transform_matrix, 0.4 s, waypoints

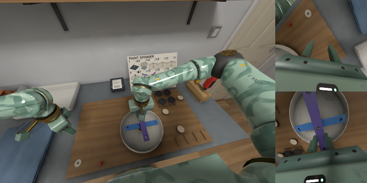R 364 -82 150, -1 1 -100, 0 100 1, 25. L 356 263 170, 0 -1 -100, 77 64 0, 48. Base. Head -12 47. Camera 128 -16 604, 67 -14 -73, -20 -98 0
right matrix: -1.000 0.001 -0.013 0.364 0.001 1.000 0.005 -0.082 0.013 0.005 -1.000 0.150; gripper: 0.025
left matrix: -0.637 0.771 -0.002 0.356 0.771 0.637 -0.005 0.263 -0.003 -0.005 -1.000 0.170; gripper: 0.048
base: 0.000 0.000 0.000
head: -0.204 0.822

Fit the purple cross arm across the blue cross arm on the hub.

right matrix: -1.000 0.003 -0.013 0.365 0.003 1.000 0.005 -0.082 0.013 0.005 -1.000 0.136; gripper: 0.012
left matrix: -0.636 0.772 -0.004 0.356 0.772 0.636 -0.005 0.263 -0.001 -0.007 -1.000 0.170
